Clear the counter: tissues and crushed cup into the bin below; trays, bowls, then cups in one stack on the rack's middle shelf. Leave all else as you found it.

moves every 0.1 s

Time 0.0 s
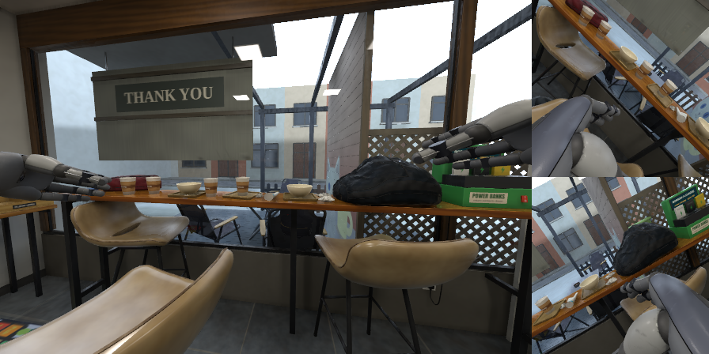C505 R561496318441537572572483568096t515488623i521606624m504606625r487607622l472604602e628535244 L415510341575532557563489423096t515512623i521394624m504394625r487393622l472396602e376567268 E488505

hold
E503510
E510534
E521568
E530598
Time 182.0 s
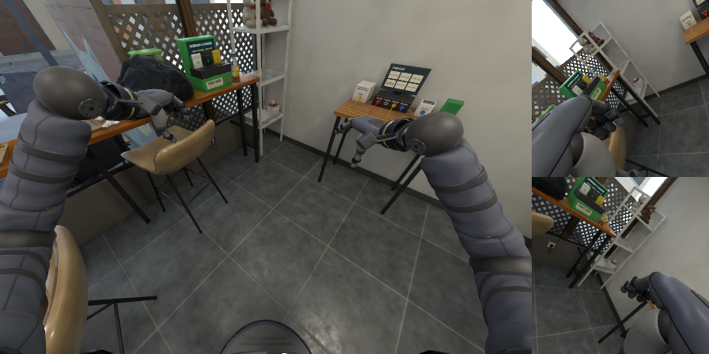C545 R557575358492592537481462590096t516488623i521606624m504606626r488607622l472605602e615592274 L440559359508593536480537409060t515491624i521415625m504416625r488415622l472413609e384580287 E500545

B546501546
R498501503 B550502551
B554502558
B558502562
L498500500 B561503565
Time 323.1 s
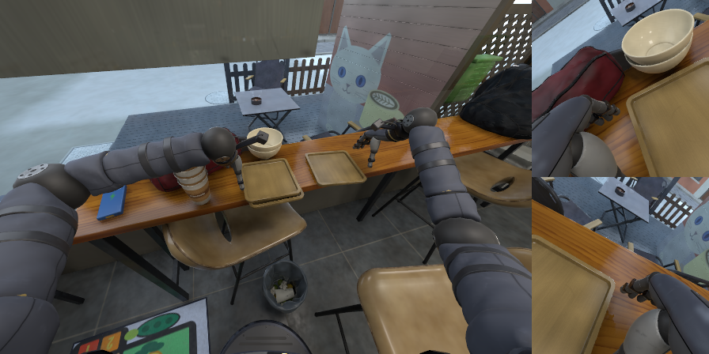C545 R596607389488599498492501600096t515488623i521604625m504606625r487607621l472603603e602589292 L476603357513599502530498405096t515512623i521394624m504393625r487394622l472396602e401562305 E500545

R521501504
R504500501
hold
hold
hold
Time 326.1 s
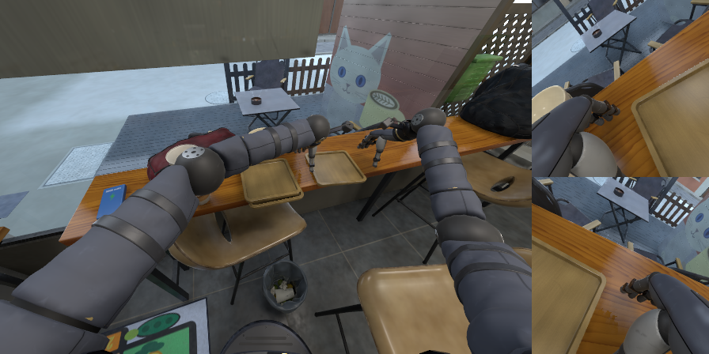C545 R599608390486599498492501600096t515488623i521604625m504606625r487607621l472603603e603587293 L539608383514599502515500401096t515512623i521394624m504393625r487394622l472396602e467559313 E500545

hold
hold
hold
hold
hold
hold
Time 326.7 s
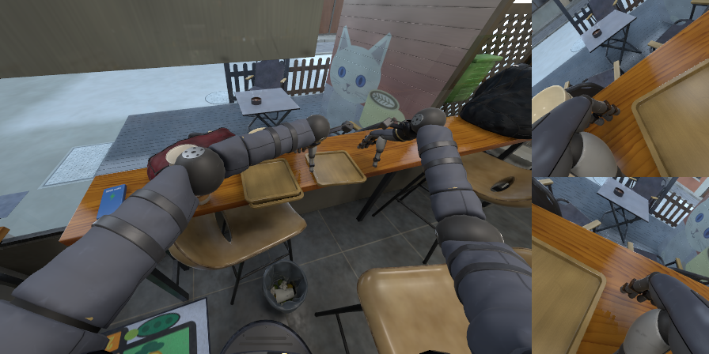C545 R599607390486599498492501600096t515488623i521604625m504606625r487607621l472603603e603587293 L539608383514599502515500401096t515512623i521394624m504393625r487394622l472396602e467559314 E500545

hold
hold
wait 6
R497509500501499500500 L500505499
R494519500501498500500 L501511499
R495525500 L501513499500499500500
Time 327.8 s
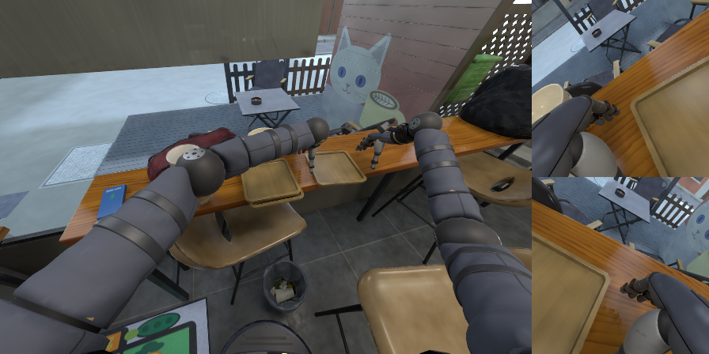C545 R598611390486599499491500600096t515488623i521604625m504606625r487607621l472603603e603589292 L539610383514599502515500401096t515512623i521394624m504393625r487394622l472396602e467560314 E500545

R498524500 L501513499
R497516499 L501512499
R494508498 L501513499
R492502499 L501512499
R491501499 L501511499
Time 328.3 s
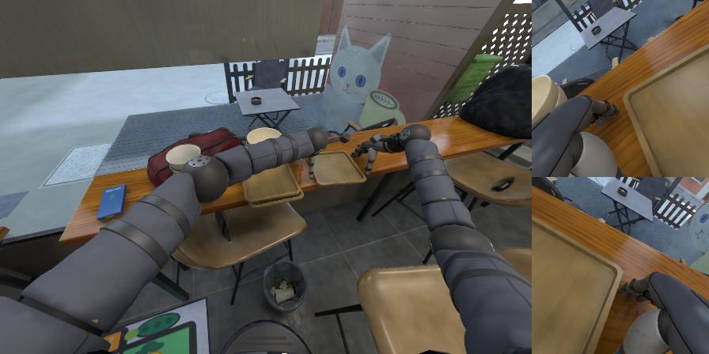C545 R595619390486599499490500600096t515488623i521604625m504606625r487607621l472603603e601593290 L539617382514599502516500401096t515512623i521394624m504393625r487394622l472396602e468564313 E500545

R491499499 L502508499
R491500498e502501498 L503505500500499500500
R490500498 L504501500
R491499499 L504501500
R493500500i501502499
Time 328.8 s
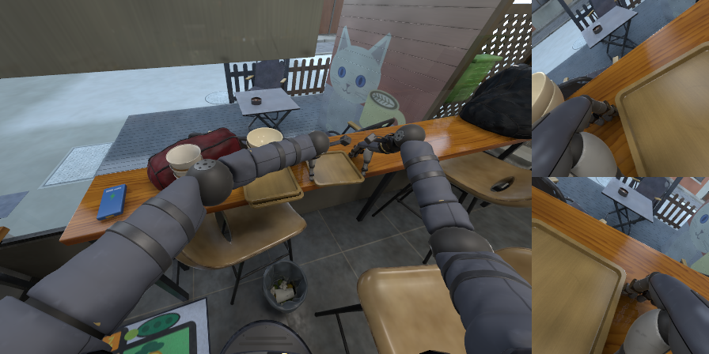C545 R591619389487599499491500600096t513488623i519605624m504606625r487607621l472603603e602594290 L540619383513599503518500402096t513512623i520394624m504393625r487394622l472396602e471565312 E500545

hold
Rt504500500i503502499 L503500499t504500500i503501500
Ri504503499
Rt505500500i504504499 Lt505500501
Ri505504499 Lt506501501i504500501
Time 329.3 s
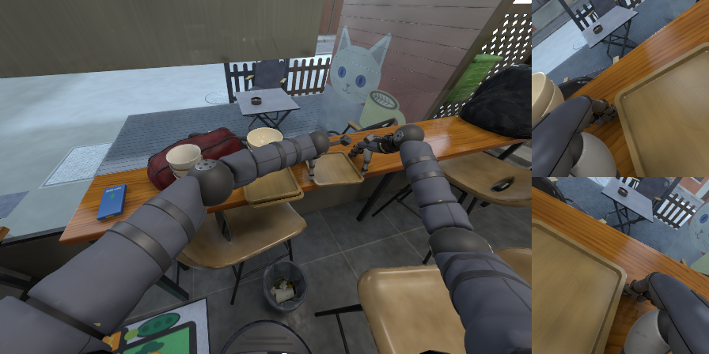C545 R591619389487599499491500600096t513488623i519605624m504606625r487607621l472603603e602594289 L540619383513599503518500402096t512512623i519395624m504394625r487394622l472396602e471565312 E500545

Rt505500501
Rt506500500i505503499 Lt507500500
R495499500 L505500499i505501500
R494499500500499501500t507499500 L506500499t507501500
Ri505501500
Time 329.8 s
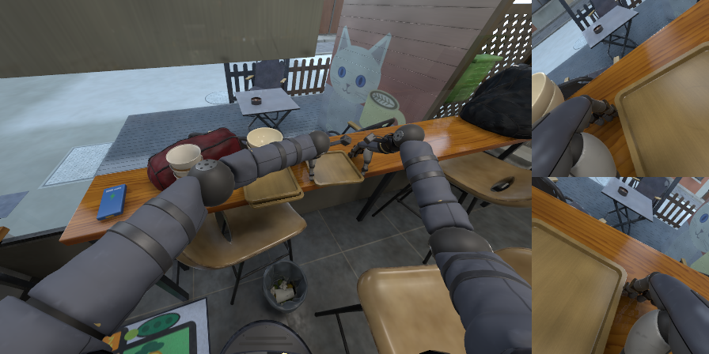C545 R591619389487599499491500600096t513489623i520607624m504606625r487607621l472603603e602594289 L540619383513599503518501402096t513512622i520395624m504394625r487394622l472396602e471565311 E500545

Lt508500500i505502501
Rt508499499i506501499 Lt509500500
Lt509499500i506504501
Rt509499499 Lt510499500i506505501
R493500500t508501500 Lt512498500i505507502m500499499
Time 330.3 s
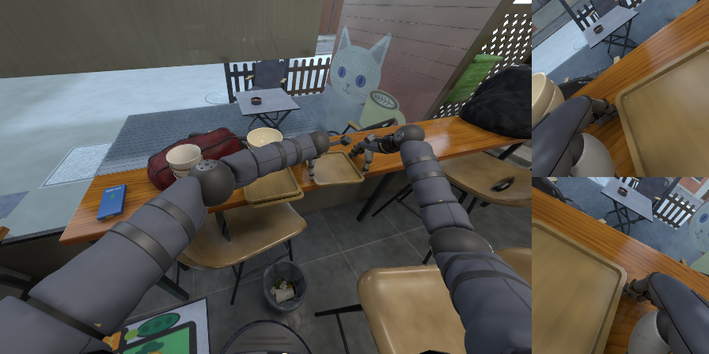C545 R591619389487599499491500600096t514488622i520605624m504606625r487607621l472603603e602594289 L540619383513599503518501402096t514512622i521396624m504394625r487394622l472396602e471565311 E500545

Rt509503501i507502499 L506500498t510496501i505509503
Rt507503501 Li504510503
Rt510503501 Lt508496501i504510503m500499500
Rt508503501i507502499 Lt510496501
Rt507503501i507502499 Lt506496501i504506501
Rt506503500 Lm500500501
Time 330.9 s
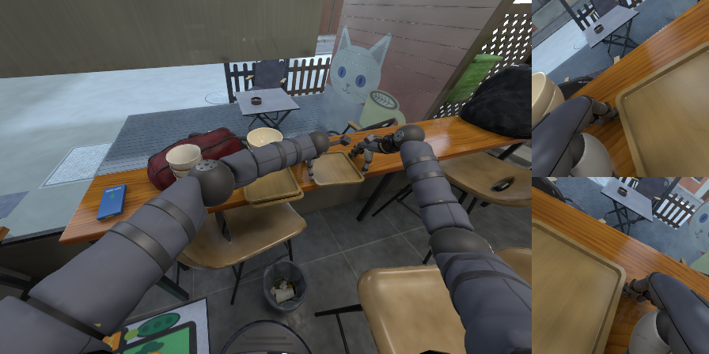C545 R591619389487599499491500600096t513489622i521605624m504606625r487607621l472603603e602594289 L540619383513599503518501402096t515512622i520403626m504393625r487394622l472396602e471565311 E500545

Rt503503500i507502499 Lt502496501i505503501
Rt505502501 Li505503501
Rt507502501 Lt505497501
Rt507502501 Lt503498500
Ri508503499 Lt505498500i505502500
Lt504498501
Rt505502500 Lt501498501
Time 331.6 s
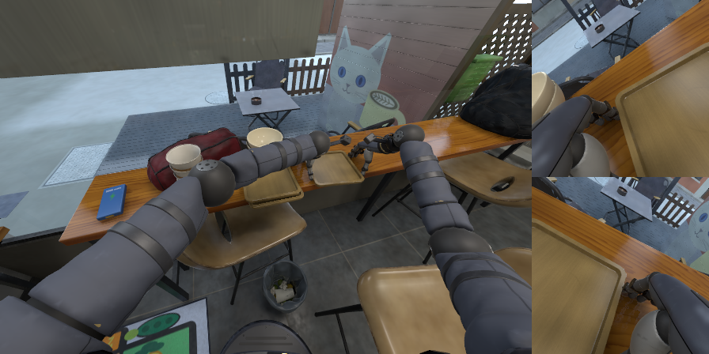C545 R591619389487599499492500600096t513491623i521606624m504606625r487607621l472603603e602594289 L540619383512599503519501402096t513509622i520402626m504393625r487394622l472396602e472565311 E500545

Rt504501500 Lt505499501m499501501
Rt506500500i507501499 Lt505499500
Rt502501500i507501499 Lt504499500i505504501m499501500
Rt506500500 Lt500499500
Rt507501501 Lt504499500i505504501
Ri507503498 Lt506499500i506504501
Lt504499500i506505501
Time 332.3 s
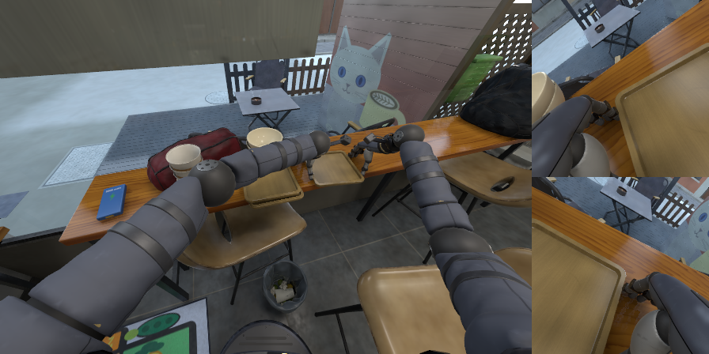C545 R591619389487599499492500600096t513491623i521605624m504606625r487607621l472603603e602594289 L540619383512599503519501402096t513509622i520403626m504393625r487394622l472396602e472565311 E500545

Ri507504498 Lt506499501
Rt501502500 Lt501498501m499502501
Rt504501500i507505497 Li506505502
Rt506501500
Lt505500500i506505501
Ri507505497 Lt501500500i506504501
Li506503500
Ri507506497 Lt505500500i506502500
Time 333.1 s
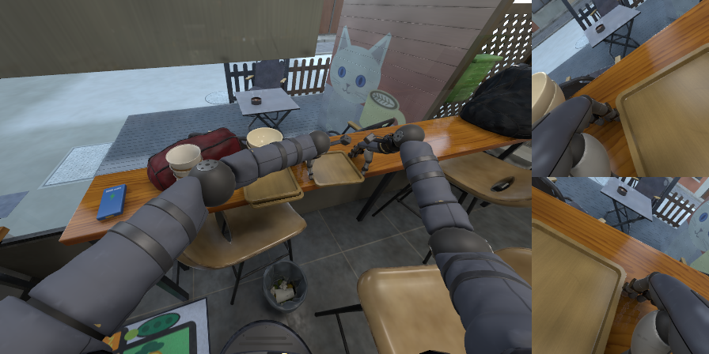C545 R591619389487599499492500600096t512491622i521606624m504606625r487607621l472603603e602594289 L540619383512599503519501402094t513508623i520404627m504394626r487394622l472396602e472565311 E500545

Lt505500500i507501500
Lt504500500i506504501m499501500
Lt505500500
Ri507505497
Lt502500500
Lt504500500i506503501
Lt500499500
Lt504500500i507502501
Ri507506497 Lt504500500i507501500
Lt504500500i507500500
Rt507499500 Lt505500500i507500500
R493498500 Lt503501500
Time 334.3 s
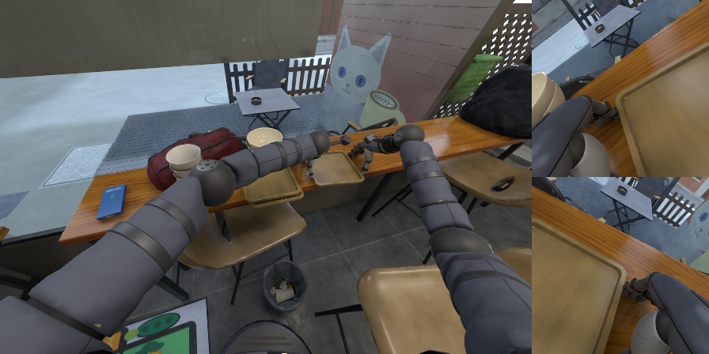C545 R591619389487599499492500600096t512492623i521608623m504606625r487607621l472603603e602594289 L540619383512599503519501402094t514507623i521402626m504393625r487394622l472396602e472565311 E500545

R493491500 L507492497t503501500i506500500m499502500
R492482500i507505497 L507482497i506500500
R491476500t506499500 L507475497t505501500m501500500
R490475499 L505475495i506501500m501499500
R485478497 L500477493e488486505
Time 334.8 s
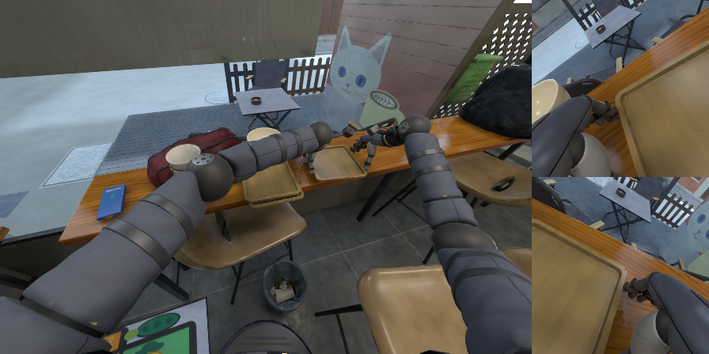C545 R591611389487599499492500600096t512492623i521608623m504606625r487607621l472603603e602591291 L540611383513599503519500402094t514507623i521401626m504395625r487394622l472396602e470561312 E500545

R479482495 L494481491m500499500
R470489491500497501500 L485486487500502499500t503502499
R461493489500496501500 L477492483t500501499i506502501
R455497486 L471495481500501499500t503502500
R452497485500496501500t507498499 L468497479t505502500i506503501
